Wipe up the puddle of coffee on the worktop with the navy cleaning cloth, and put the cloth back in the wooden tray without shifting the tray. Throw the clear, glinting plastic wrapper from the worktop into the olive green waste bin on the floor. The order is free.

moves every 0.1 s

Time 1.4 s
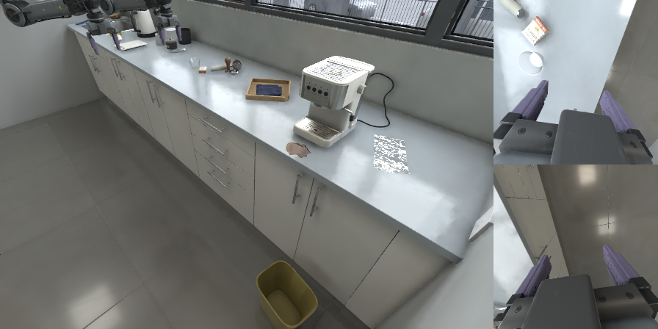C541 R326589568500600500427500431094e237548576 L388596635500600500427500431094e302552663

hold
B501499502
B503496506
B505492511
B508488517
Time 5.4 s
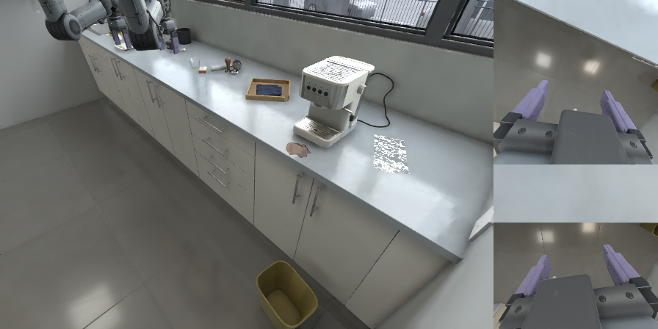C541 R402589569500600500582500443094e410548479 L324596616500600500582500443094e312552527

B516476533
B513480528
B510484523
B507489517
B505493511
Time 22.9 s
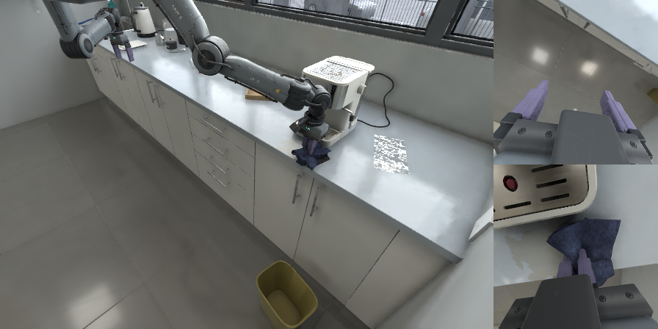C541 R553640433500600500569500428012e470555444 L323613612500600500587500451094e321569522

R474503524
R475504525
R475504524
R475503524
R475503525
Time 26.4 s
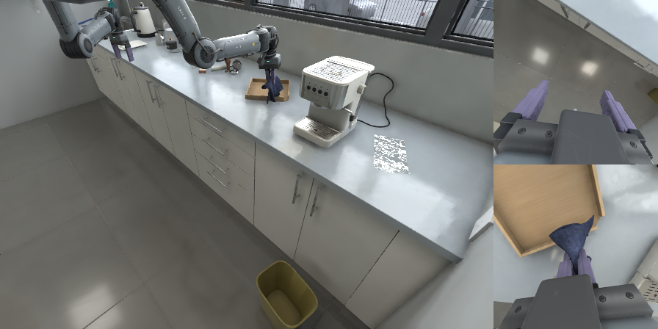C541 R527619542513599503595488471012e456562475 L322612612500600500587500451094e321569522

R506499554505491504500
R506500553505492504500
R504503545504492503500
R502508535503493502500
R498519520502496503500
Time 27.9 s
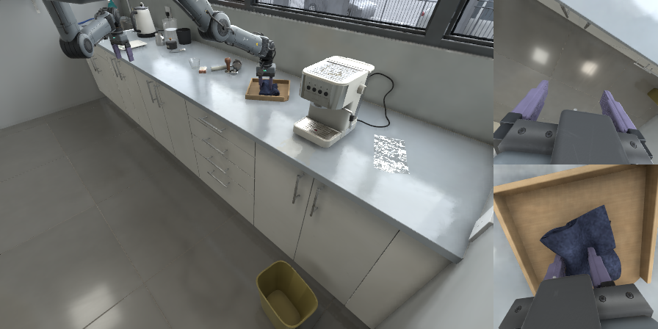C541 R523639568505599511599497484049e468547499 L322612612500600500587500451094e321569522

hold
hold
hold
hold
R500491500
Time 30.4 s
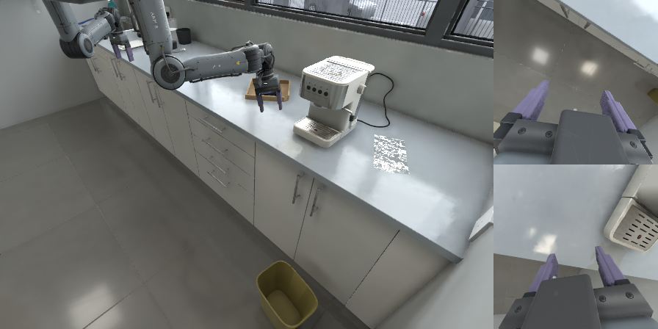C541 R523621475520597484595477481068e436566440 L322612612500600500587500451094e321569522

R499502448499502503500
R499502448500502504500
R498503448500501504503
R499503451500501504500
R499502454500501505500
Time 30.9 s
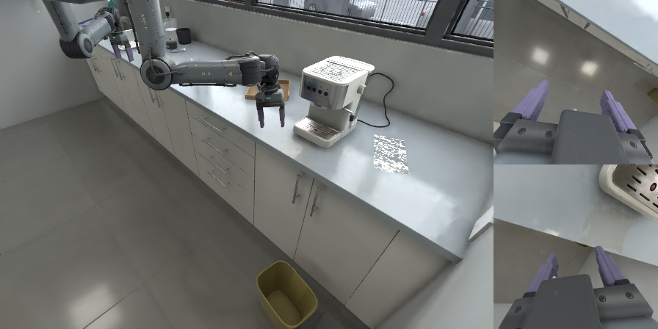C541 R522622447513598484596484479068e428567444 L322612612500600500587500451094e321569522

R499501465500501504500
R499501477500501502500
R500500488500500501500
hold
hold
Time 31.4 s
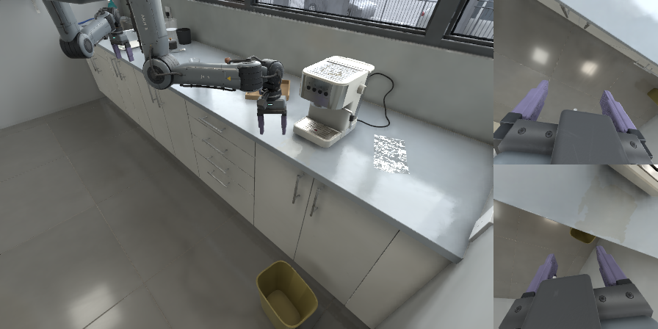C541 R521623439509598485597488478071e430568447 L322612612500600500587500451094e321569522

hold
hold
hold
B500498500
B500491499
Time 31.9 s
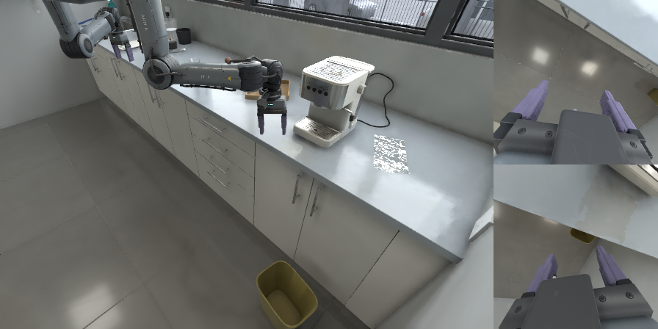C541 R521623438509598485597488478071e430568446 L323612612500600500587500451094e321569522

B500481499
B499471498
B499462498
B499454497
B499447497
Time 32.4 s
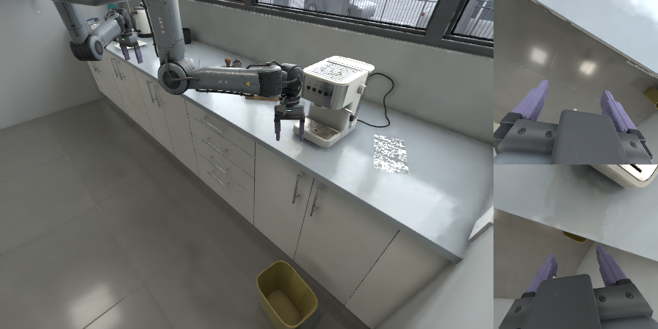C541 R538623427509598485597487477071e444568437 L341612602500600500587500450094e336569513

B499441496
B499437496
B498434496
B498432496
B499433496
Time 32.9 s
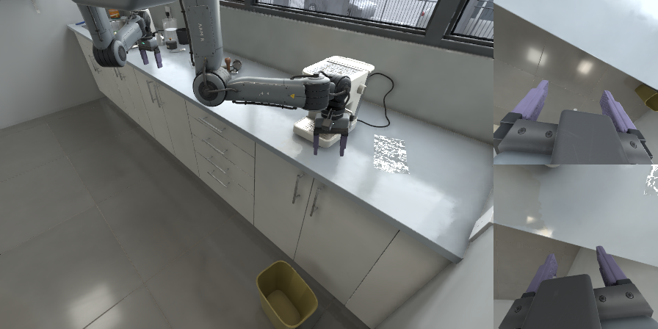C541 R568623406509598485596487476071e473568418 L373612584500600500586500449094e366569496

B499435496
B499438496
B499443496
B499449497
B499456498
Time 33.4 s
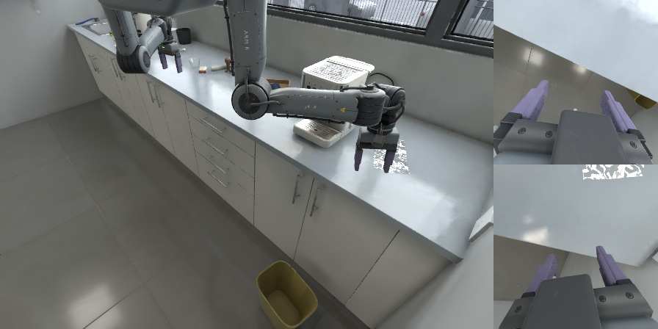C541 R594623387509598485596487475071e501568400 L402612567500600500585500448094e395569479

B499464498
B499473498
B500483499
B500493500
hold
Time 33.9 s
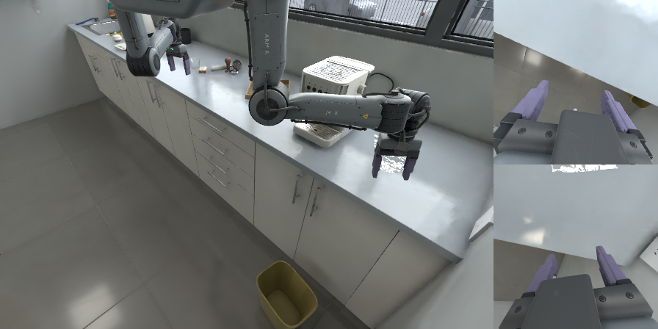C541 R603622381509598485596487474071e512568393 L412612562500600500585500447094e406569472

hold
hold
hold
hold
hold
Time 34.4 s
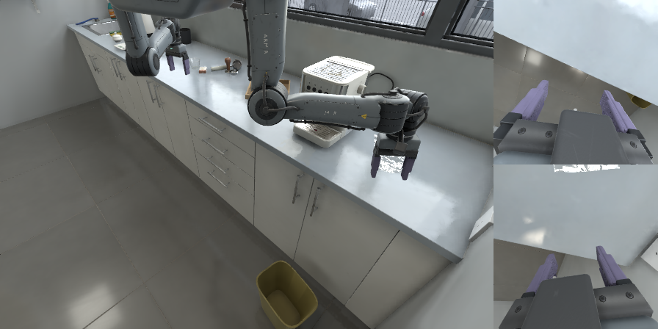C541 R603623381509598485596488474071e511568393 L411612562500600500585500447094e406569472

R505501508499501501500
R511502517
R517502527499501502500
R521503534498502503500
R525504540499503503500
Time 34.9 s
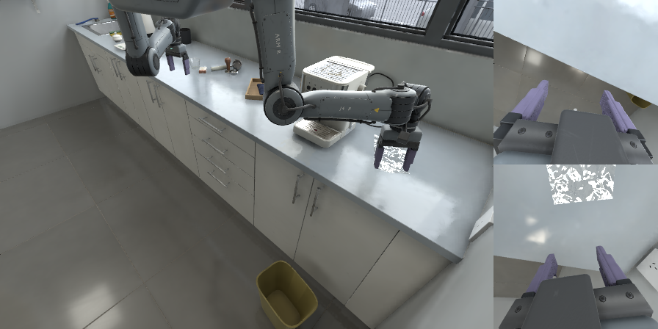C541 R611624394504598482596491472071e520567392 L411612562500600500585500447094e406569472

R526504542500503502500
R526504543502503502500
R526504543504503502500
R527504544506503501500
R527505543508503500500
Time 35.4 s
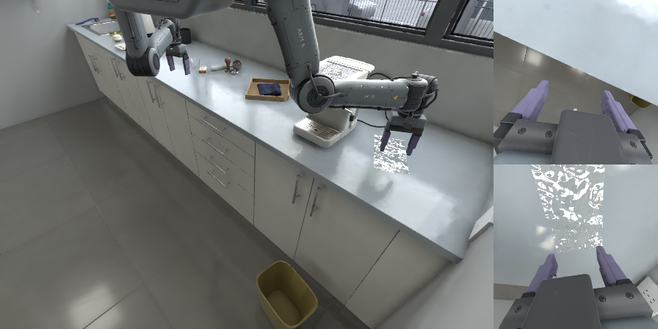C541 R626627417500599488594496466071e539563400 L411612562500600500585500447094e406569472

R525508542509502500500
R523512538509502500500
R517519528507502500500
R510525517504501500500
R504525507
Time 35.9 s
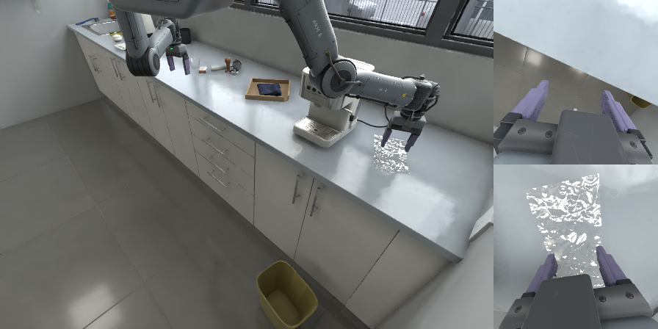C541 R635636432499600500593501463071e553557408 L411612562500600500585500447094e406569472

R501519501
R500511500
hold
hold
hold
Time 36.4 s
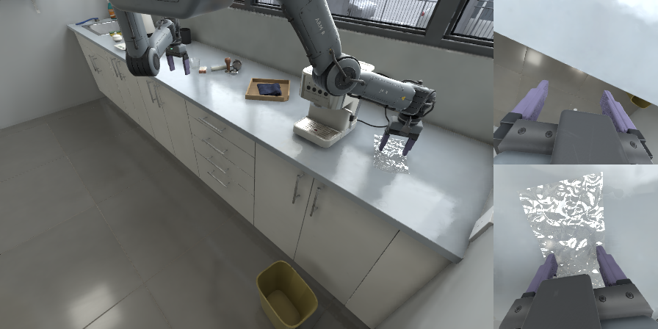C541 R635640432499600500593500463071e555556408 L411612562500600500585500447094e406569472

hold
hold
R499500500
hold
hold
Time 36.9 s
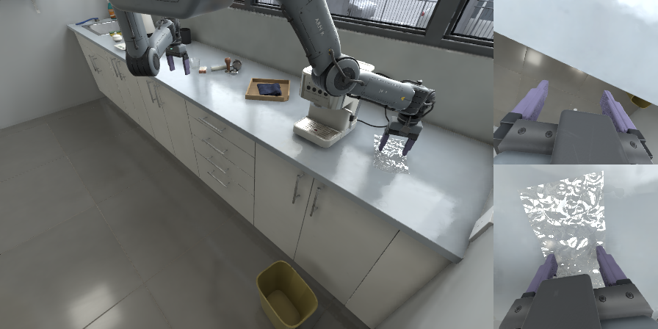C541 R635640432499600500593500463071e555556408 L411612562500600500585500447094e406569472

hold
hold
R500502501500500499500
R501503501
R500504500
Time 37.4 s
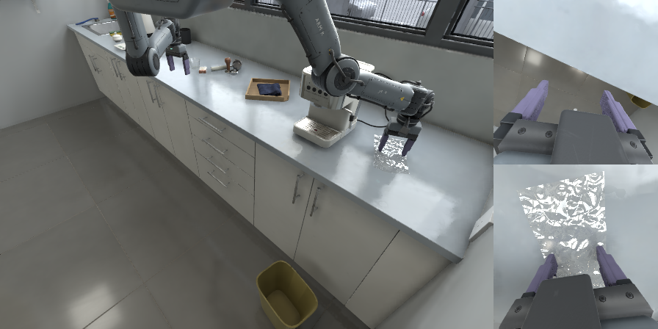C541 R635641433500600500593500463071e555556408 L411612562500600500585500447094e406569472

R501504500
R501504500
R500503500
R500503500
R500504500
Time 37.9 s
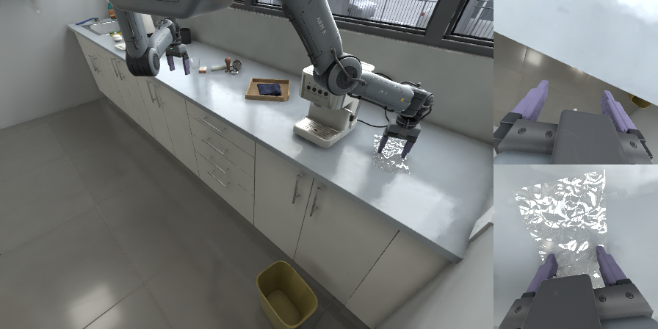C541 R636643433500600500593500463071e556555408 L411612562500600500585500447094e406569472

R500505500500500500497
R499505500500500500490
R498504500
R497504500
R497504500500500499490
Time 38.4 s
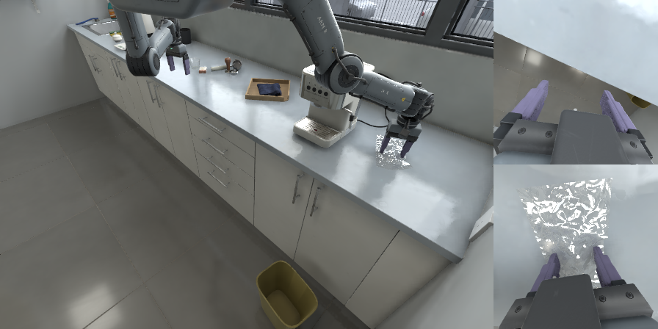C541 R636643433500600500593500463057e556555409 L411612562500600500585500447094e406569472

R497504500500500499490
R498504499500500500490
R498505499500500500490
R498504499500500499490
R497504500500500500490
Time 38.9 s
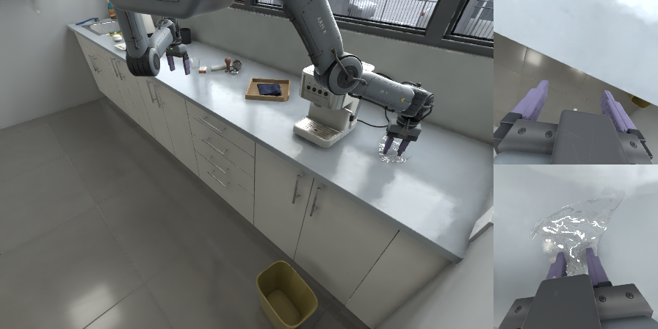C541 R636643433501600500593500462032e556555408 L411612562500600500585500447094e406569472

R497504500500500500490
R498504499500500500490
R498504499500500500490
R498504499500500500490
R497504500500500500491
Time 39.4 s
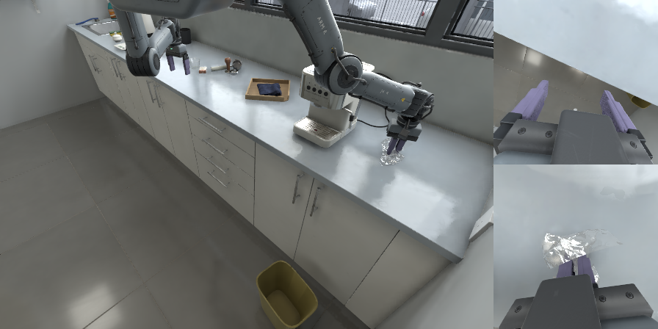C541 R636643433501600500593499462008e556555408 L411612562500600500585500447094e406569472

R497505500500500500494
hold
hold
R497504500
hold
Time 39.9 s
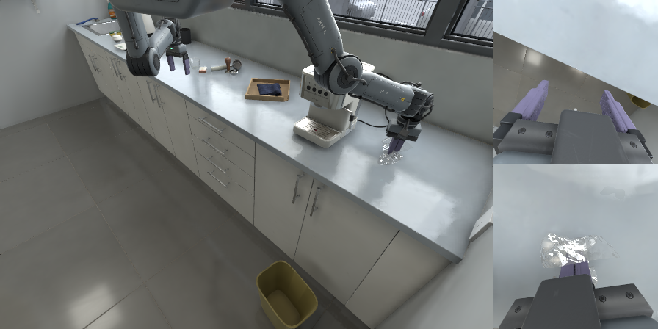C541 R636643433501600500593499462006e556555408 L411612562500600500585500447094e406569472

R497504500500499500490
hold
hold
hold
hold
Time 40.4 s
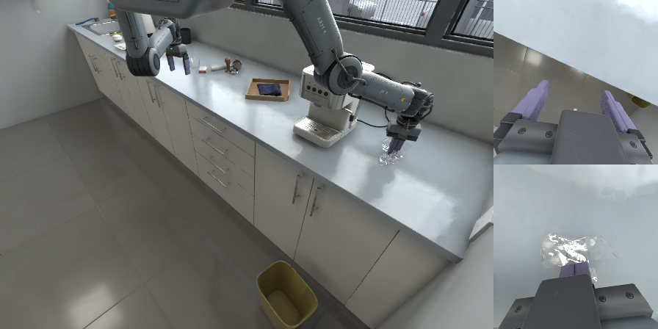C541 R636643433501600500593499463005e556555408 L411612562500600500585500447094e406569472

hold
hold
hold
hold
hold
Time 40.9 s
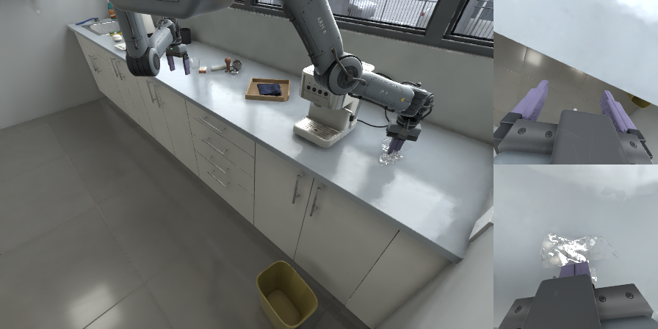C541 R636643433501600500593499463005e556555408 L411612562500600500585500447094e406569472

hold
hold
hold
hold
hold
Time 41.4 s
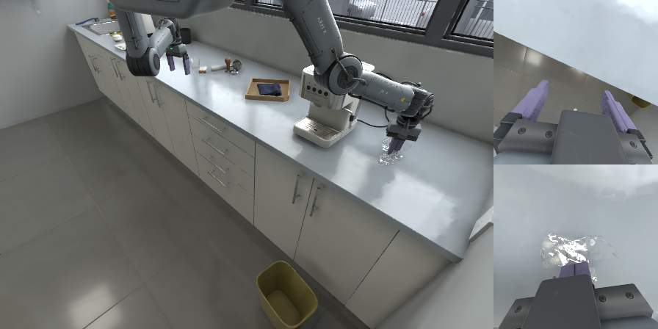C541 R636643433501600500593499463005e556555408 L411612562500600500585500447094e406569472

hold
hold
hold
hold
hold
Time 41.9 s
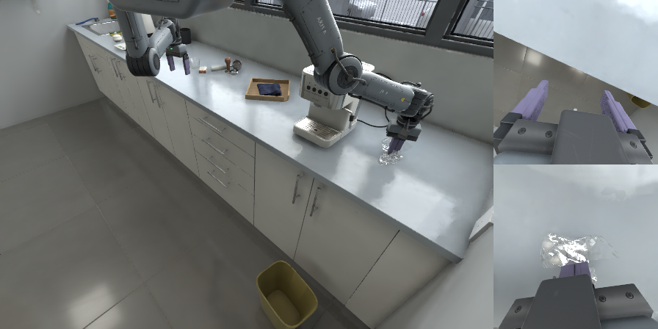C541 R636643433501600500593499463005e556555408 L411612562500600500585500447094e406569472

R497494500
R497482499
R496466495
R493458490500499500500
R487465482499493499500
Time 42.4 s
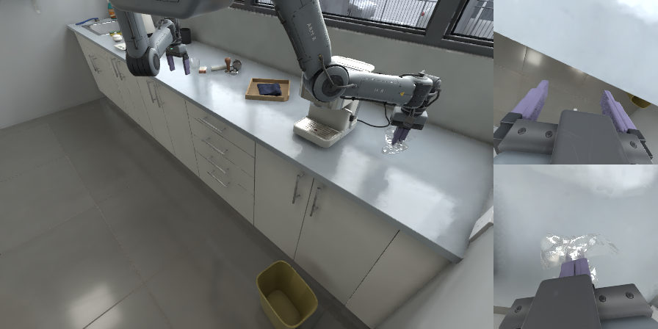C541 R633628430502600500594498465005e549559408 L411612562500600500585500447094e406569472

R482477475497487498500
R478486468497483497500
R475492464497482497500
R472496462497482496500
R472497462497482496500
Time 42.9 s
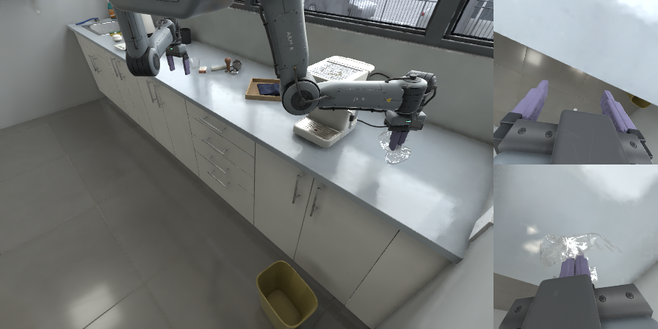C541 R620622412510599497599490496005e532566402 L411612562500600500585500447094e406569472

R472496461497482496500
R473496462497482496500
R474497463497482497500
R475497466497484497500
R481497474498488497500
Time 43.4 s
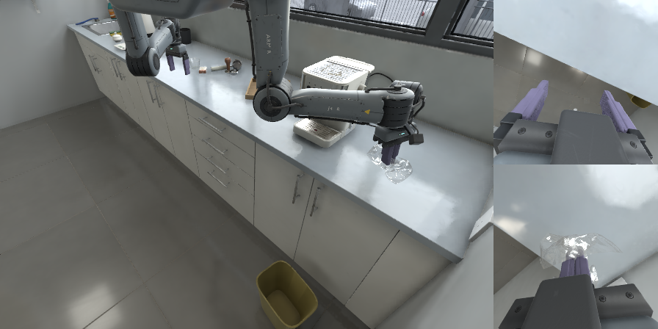C541 R605619392518598496595484528005e515568399 L411612562500600500585500447094e406569472

R487498482499491498500
R494499492
hold
hold
hold
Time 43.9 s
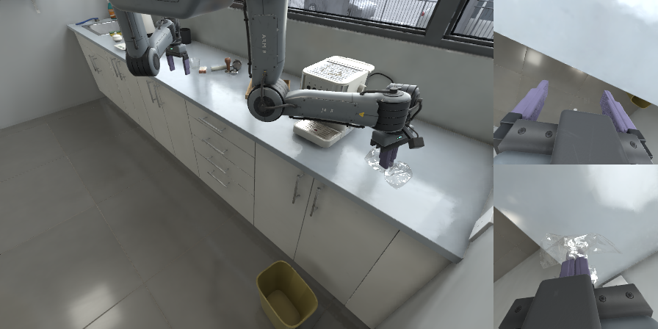C541 R603619389519598497593483534005e512568399 L411612562500600500585500447094e406569472

hold
B499501500
B491502497
B477503493
B462505488
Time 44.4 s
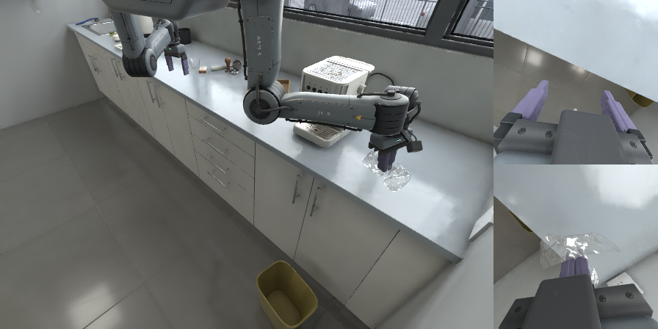C541 R599619383519598496593483532005e509568395 L409612558500600500584500446094e403569469

R498501495 B451507485
B445508483
B444509483
B448508484
B456507486
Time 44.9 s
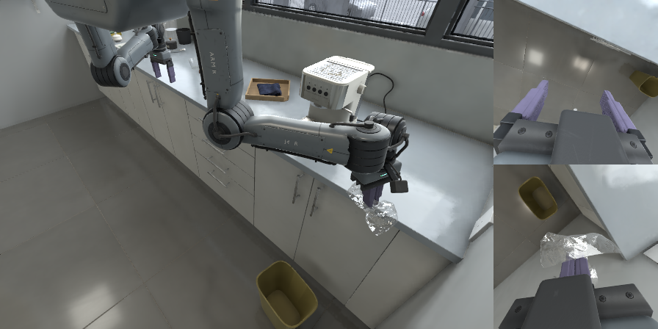C541 R575619351519598495595483526005e488568369 L397612538500600500581500441094e387569451

B467505490
B481503494
hold
hold
hold
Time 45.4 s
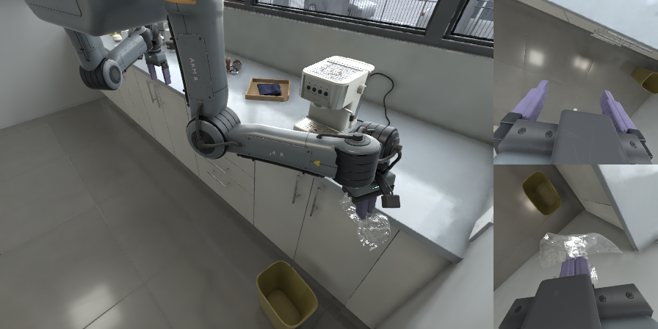C541 R570619344519598495595483525005e480568361 L395612534500600500580500440094e381569445

hold
hold
hold
hold
hold
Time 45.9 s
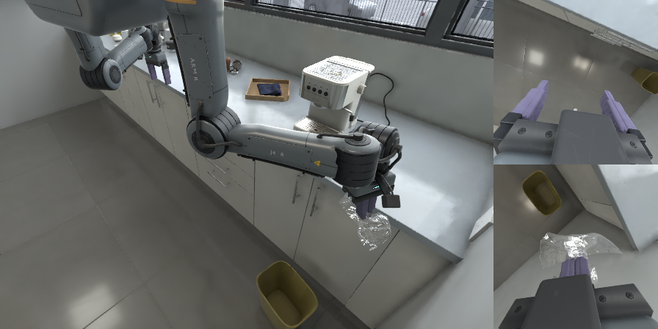C541 R570619344519598495595483525005e480568361 L395612534500600500580500440094e381569445

R500503500e500503500 L500503500
R500506500e500506500 L500506500e500506500
R500509500e500510501 L500509500e500510500
R500512500e500513501 L500512500e500513500
R500516500e500516501 L500515500e500516500
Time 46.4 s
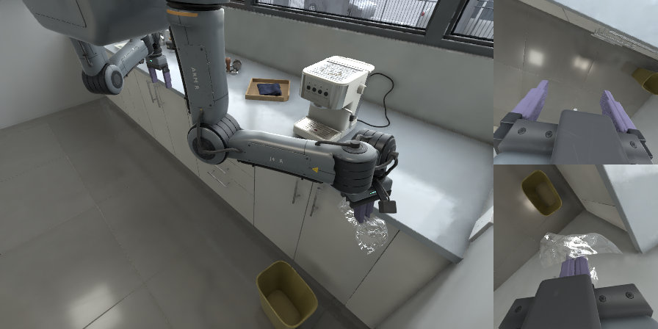C541 R570624344519598495595483525005e480572361 L395617534500600500580500440094e381573445

R500518500e500519500 L500518500e500519500
R500521500e500520498 L500521500e500520500
R500524500e498520494 L500524500e500521500
R500526500e496520490 L500527500e500521499
R500524500e497520493 L500525500e500521499
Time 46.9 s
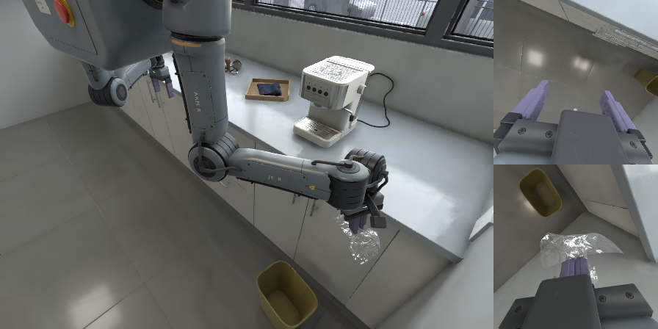C541 R570637344519598495595483525005e479583358 L395630534500600500580500440094e381584445

R500521499e500520499 L500521500e500520500
R500520500e500520501 L500518500e500520500
R500520501e500520501 L500519500e500520500
R500520500e500520500 L500520500e500520500
R500519500e501520502 L500519500e500520500
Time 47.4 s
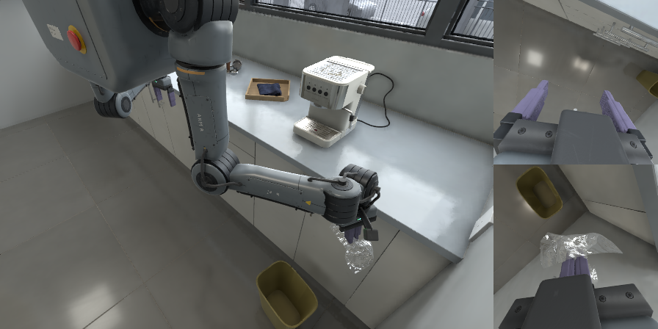C541 R570648344519598495595483525005e479594358 L395641534500600500580500440094e381595444

R500520500e500520500 L500519500e500520500
R500520500e500520501 L500520500e500520500
R500520500e500520499 L500521500e500520500
R500520500e500520499 L500521500e500520500
R500520500e500520500 L500519500e500520500
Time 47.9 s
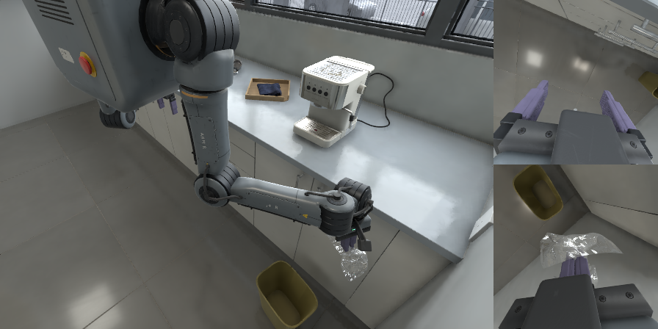C541 R570659344519598495595483525005e479605358 L395653534500600500580500440094e381606444

R500519500e500520502 L500519500e500520500
R500519500e500520502 L500519500e500520500
R500521500e500520498 L500521500e500520500
R500521500e500520498 L500521500e500520500
R500520499e500520500 L500520500e500520500
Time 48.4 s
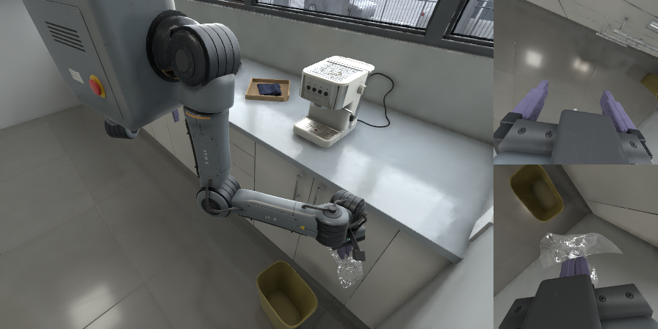C541 R570670344519598495595483525005e479616358 L395664534500600500580500440094e381617444

R500519500e500520502 L500519500e500520500
R500519501e500520501 L500519501e500520500
R500519500e500520501 L500519500e500520500
R500519500e500520501 L500519500e500520500
R500521500e500520498 L500521500e500520500
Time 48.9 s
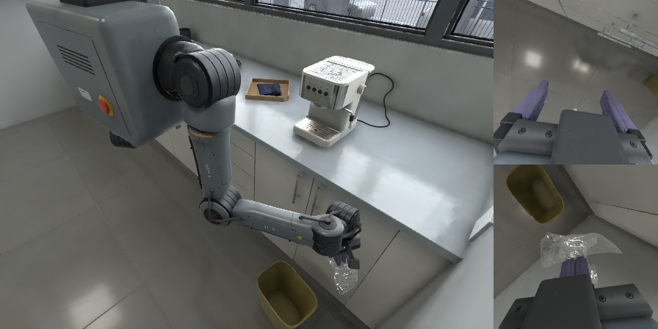C541 R570681344519598495595483525005e479627359 L395674534500600500580500440094e381628445

R500521500e500520499 L500521500e500521500
R500521499e500521500 L500521500e500521500
R500521500e500521500 L500521500e500521500
R500521500e500521499 L500521500e500521500
R500521500e500521500 L500521500e500521500
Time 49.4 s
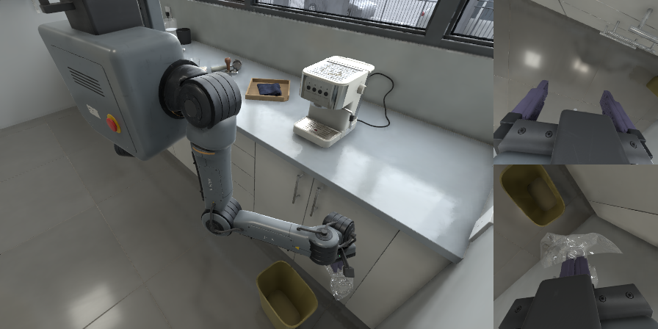C541 R570693344519598495595483525005e479639358 L395686534500600500580500440094e381639445

R500520500e500521501 L500520500e500521500
R500520501e500521502 L500519500e500521500
R500520501e500521501 L500520500e500521500
R500521500e500521501 L500521500e500521500
R500521499e500521499 L500522500e500521500
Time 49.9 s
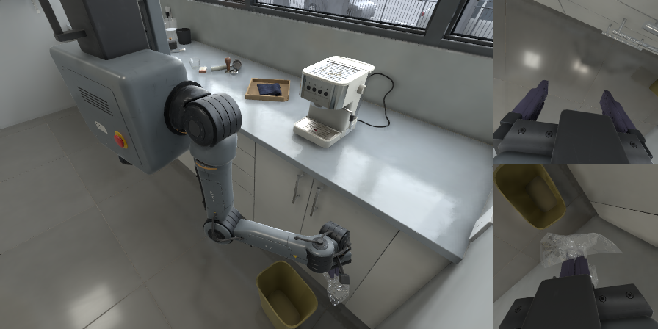C541 R570704344519598495595483525005e479650358 L395697534500600500580500440094e381651445

R500521500e500521500 L500521500e500521500
R500520500e500521500 L500520500e500521500
R500520500e500521500 L500520500e500520500
R500519500e500520502 L500519500e500520500
R500517500e502521506 L500517500e500520500
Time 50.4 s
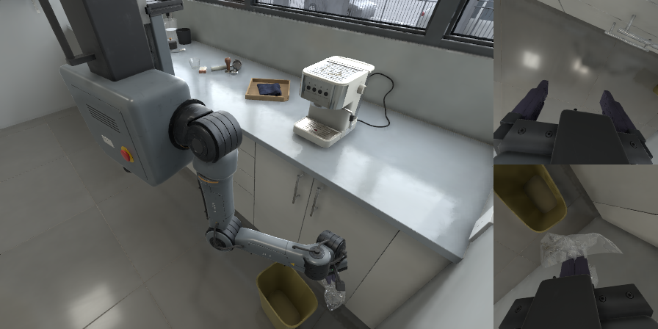C541 R570715344519598495595483525005e479662359 L395708534500600500580500440094e381662445

R500514500e504520510 L500514500e500519501
R500510500e503515507 L500510500e500514500
R500506500e501508502 L500506500e500508500
R500503500e499503499 L500504500
hold
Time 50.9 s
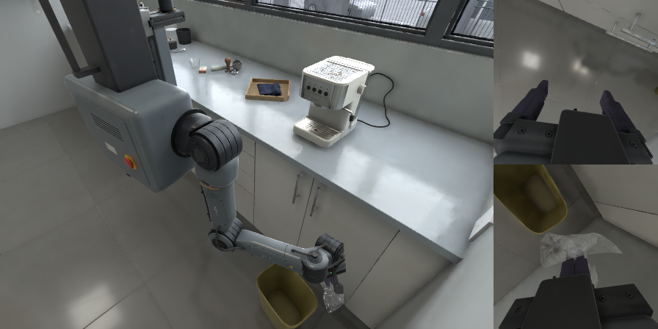C541 R570719344519598495595483525005e480668362 L395712534500600500580500440094e381669445

R500501500
hold
hold
hold
R495508503500498501500
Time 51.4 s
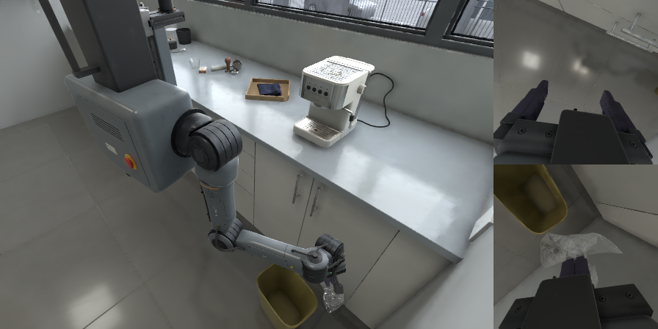C541 R570719344519598495595483525005e480668361 L395712534500600500580500440094e381669445

R489518507500496502500
R481529511500494503500
R475538515501492504500
R472542516501490505500
R472543517501490505500
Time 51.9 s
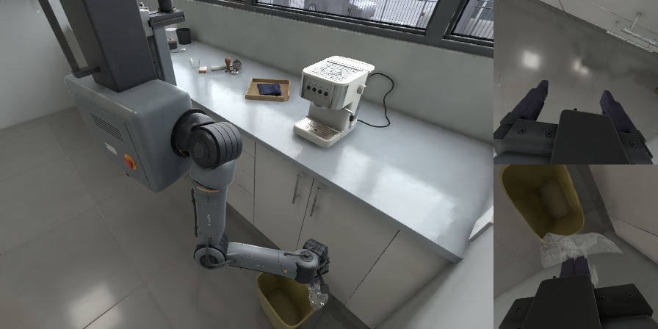C541 R558738351512599497592490539005e470665346 L394712534500600500580500440094e381669445

R472543518501490505500
R472543517501490505500e497495487
R474544516501490506500
R476545515501490505500
R482545512500492504500
